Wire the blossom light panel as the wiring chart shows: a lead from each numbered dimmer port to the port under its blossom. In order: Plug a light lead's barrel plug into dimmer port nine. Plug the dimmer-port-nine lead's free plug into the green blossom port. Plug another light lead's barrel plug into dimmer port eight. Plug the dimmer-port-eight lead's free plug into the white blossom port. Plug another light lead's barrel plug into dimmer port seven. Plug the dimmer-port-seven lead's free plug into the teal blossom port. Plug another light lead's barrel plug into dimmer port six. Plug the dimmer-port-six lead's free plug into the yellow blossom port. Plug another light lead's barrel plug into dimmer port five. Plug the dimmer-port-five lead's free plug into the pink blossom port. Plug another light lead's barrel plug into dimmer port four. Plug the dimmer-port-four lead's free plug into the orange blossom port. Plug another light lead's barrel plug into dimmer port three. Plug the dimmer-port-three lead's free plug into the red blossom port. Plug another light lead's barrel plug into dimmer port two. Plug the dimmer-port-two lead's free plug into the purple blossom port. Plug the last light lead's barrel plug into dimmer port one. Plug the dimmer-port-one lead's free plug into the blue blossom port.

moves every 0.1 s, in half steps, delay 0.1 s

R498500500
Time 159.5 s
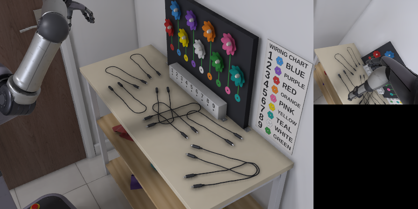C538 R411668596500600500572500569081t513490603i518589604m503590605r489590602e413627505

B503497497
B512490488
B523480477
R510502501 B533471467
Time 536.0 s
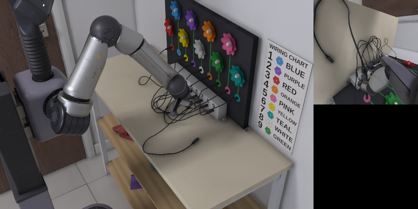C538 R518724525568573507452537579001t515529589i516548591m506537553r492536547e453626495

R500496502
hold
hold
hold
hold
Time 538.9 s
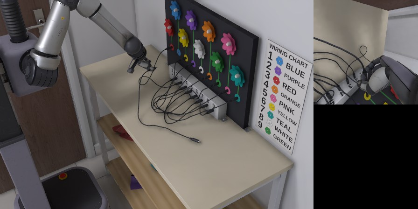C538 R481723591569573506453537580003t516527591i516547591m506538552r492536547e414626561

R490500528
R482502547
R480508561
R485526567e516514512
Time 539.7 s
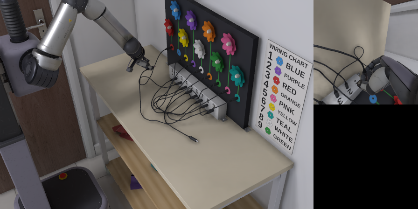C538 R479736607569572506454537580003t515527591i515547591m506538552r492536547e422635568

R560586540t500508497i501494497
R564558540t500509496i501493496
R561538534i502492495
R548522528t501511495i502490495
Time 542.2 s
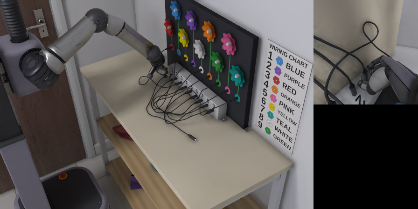C538 R497751618566575502455538581002t515528590i516547591m506538552r492537546e431657579

R500500500t502518489i502484488
Rt502519489i502483488
R502498502
R504496503t502514493i502486491m500500499r500501499
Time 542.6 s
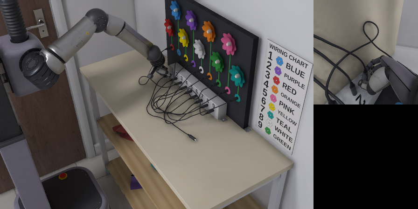C538 R498751618566575502455538581000t514530589i516546591m506538553r492536547e432657579

R506496503
R510496503t502516492i503484490
R512498500t503518490i504483488
R514498502
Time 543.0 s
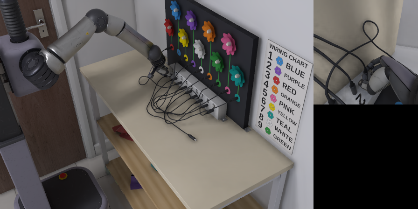C538 R498751618566575502454538581000t514530589i516546591m506538552r492537546e432658579

R513500504i504483488
R513500506t503517491
R513498508
R515496510
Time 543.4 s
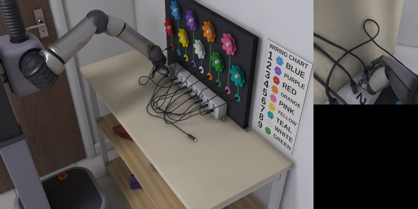C538 R499752618566575502454538580000t514530588i516546590m506538552r492537546e432659580

R517494510
R517496508
hold
R515492504
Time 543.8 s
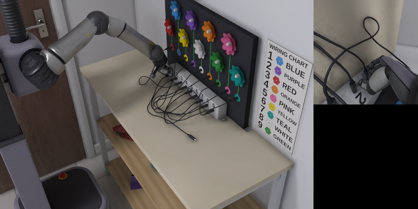C538 R500752619565576502454538580000t515530588i516546590m506538552r492537546e432660580

R514494502
hold
hold
R513494504
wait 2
R505496505
R499496504
R494498503
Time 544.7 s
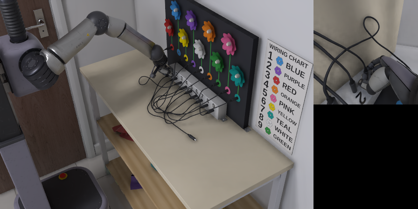C538 R500752619566575502454538580000t515530588i516546591m506538552r492537546e432660580

R494496501e503490492
Re503494494
hold
hold
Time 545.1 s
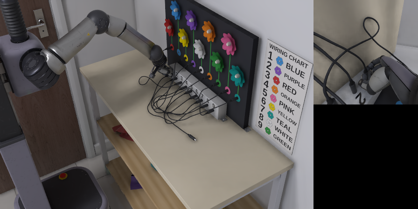C538 R499752619566575502455538581000t514530589i516547591m506538552r492537546e433659579

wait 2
Rt501509496i502490495
Rt501500500i500499500
Rt500499500i500501500
Rt500498499i500502499
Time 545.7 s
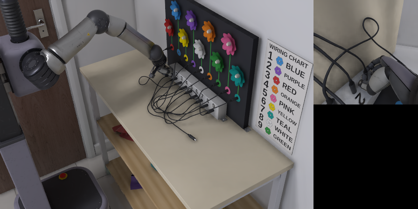C538 R499751619566575502455538581003t515528589i515548592m506538552r492537546e432659579

Rt500497500i500503499
Rt499493501i499509500m500499502r500499502
Rt499492502i498509500m500498506r500498505
Rt500497501i499506500m500499507r500498506
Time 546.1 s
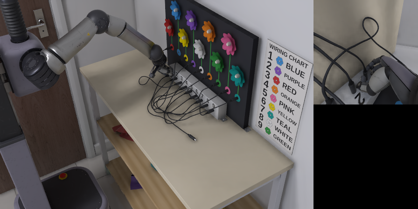C538 R499751619566575502455538581012t514521590i514556592m506537554r492536548e432659579

Ri500501500m500499506r500498506
Rm500500504r500499504
Rm500500503r500500503
hold
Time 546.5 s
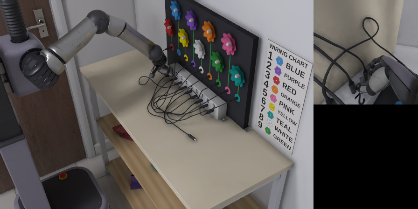C538 R499751619566575502455538581013t514521590i514557592m506536562r492534555e432659579

R496496501r500500501
R496492503
R488484502
R478474499e494468487
R462466491e493450475
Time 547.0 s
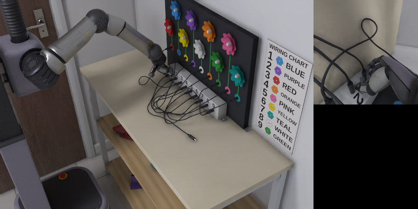C538 R498749619566575502455538581012t514522590i514557592m506536562r492534555e431656579

R445462479
R428456463
R414448447
R417428434500502502500
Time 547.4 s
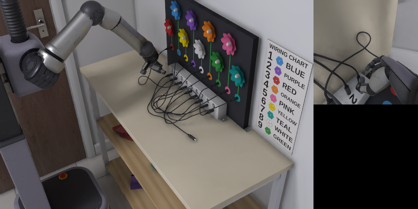C538 R487742614566575502455538581012t514522590i514557592m506536562r492534555e428643571

R432402426502508502500
R463398418506518503500
R498416409511532505500
R529446399513544504500
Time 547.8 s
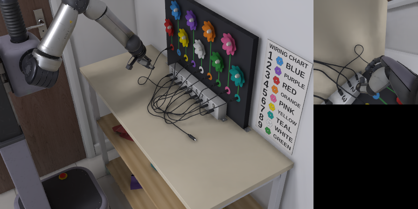C538 R479726600565576499462535586012t514522590i514557592m506536562r492534555e418628560

R552474390515552504500
R559490385516556502500
R561498381518556502500
R559498381518556498500
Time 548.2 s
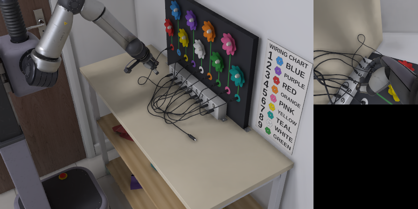C538 R489723580561578486491525596012t514522590i514557592m506536562r492534555e421625548

R559498381516556496500e518504467
R559498383516558496500e515508488
R559498383515558494500e518512496
R561498383515558492500e520516497
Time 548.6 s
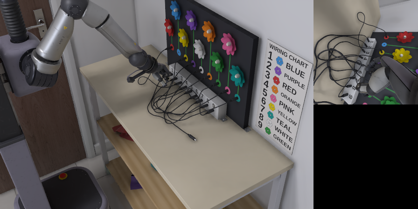C538 R499723559556579474525514596012t514522590i514557592m506536562r492534555e424627543

R561498383515556490500e524518499
R559496383515556488500
R559496383513556488500
R554512390510554487500
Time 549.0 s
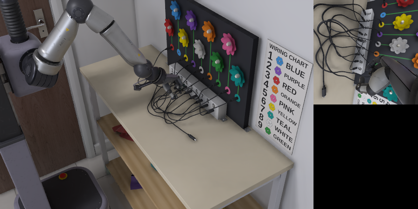C538 R510723538549579463556504583012t514522590i514557592m506536562r492534555e429630542

R548538405509548489500
R536566425507538489500
R525582446503528492500
R516588466501518494500
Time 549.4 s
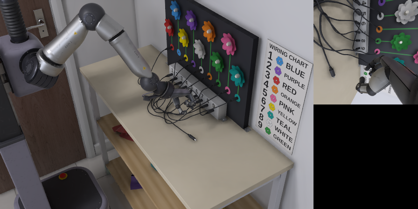C538 R517733523544578455575496566012t514522590i514557592m506536562r492534555e438641546

R508582483
R501568494
R498552498
R496534501
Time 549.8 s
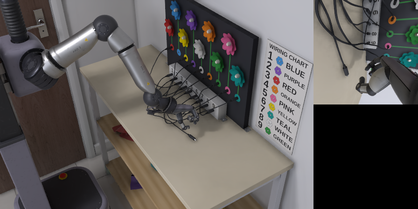C538 R518745520543577453577495563012t514522590i514557592m506536562r492534555e445652548

hold
R496504503500500500500
R498498502
hold
hold
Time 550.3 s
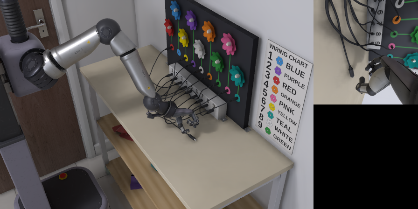C538 R518748520543578454577495563012t514522590i514557592m506536562r492534555e446654549

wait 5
R498514500
R498530498500502500500
R498540498
R498538498
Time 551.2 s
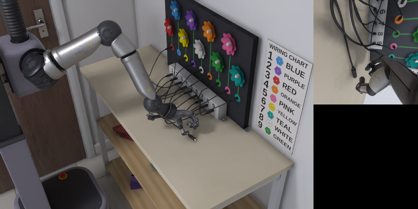C538 R518752520542578453578495563012t514522590i514557592m506536562r492534555e447657549

R496532501
R496526501
R498518502
R498512500
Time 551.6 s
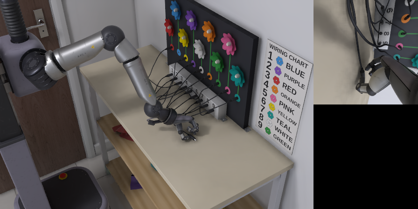C538 R518757520542578453578495562012t514522590i514557592m506536562r492534555e449662550

hold
hold
hold
Rt501504501i500495500
hold
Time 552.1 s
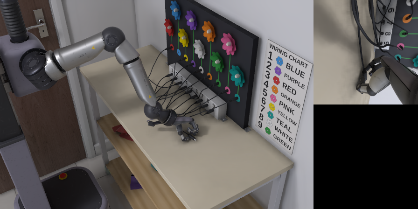C538 R518758520542578453578495562011t513522590i514556592m506536562r492534555e449662550

Ri500495500
Rt501503500i500495500
Ri500495500
Rt501502500i501495500
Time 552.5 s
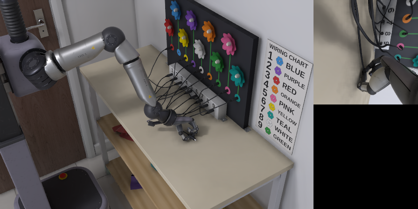C538 R518758520543578453578495562004t514527590i515550592m506536562r492534555e449662550

Rt501502500i501495500
Rt501500500i500498499
Rt501504498i501495497m500500499r500500498
Rt502508496i502492495m500500497
